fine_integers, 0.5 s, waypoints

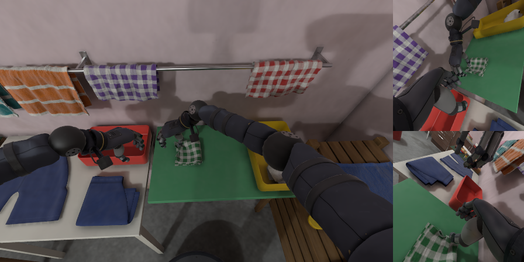R 575 107 901, 4 6 -100, -5 100 6, 46, tips 15 16 124, 21 77 125, 4 77 125, -13 78 121, -28 80 109. L 469 220 1003, 7 -5 -100, -79 60 -9, 43, tips 15 -18 124, 21 -76 125, 3 -76 126, -12 -77 121, -27 -78 110. Base. Head 0 50. Camera 127 0 1529, 64 0 -77, 0 -100 0
57525,10707,90133,-775,31017,942,4591,1476,1630,12425,2088,7709,12537,357,7733,12550,-1270,7772,12145,-2756,7980,10920,46899,21985,100255,-13765,27767,-1239,4327,1486,-1791,12441,2093,-7615,12541,348,-7622,12554,-1244,-7659,12137,-2739,-7838,10953,0,0,0,-3,8743

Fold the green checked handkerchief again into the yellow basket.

57811,6888,92580,-755,31350,1676,4620,1494,1659,12426,2085,7720,12536,361,7739,12546,-1267,7789,12147,-2750,7998,10918,46892,21964,100269,-13763,27766,-1234,4356,1494,-1769,12442,2090,-7626,12540,351,-7628,12550,-1239,-7585,12137,-2739,-7773,10951,-13,0,1,18,8741
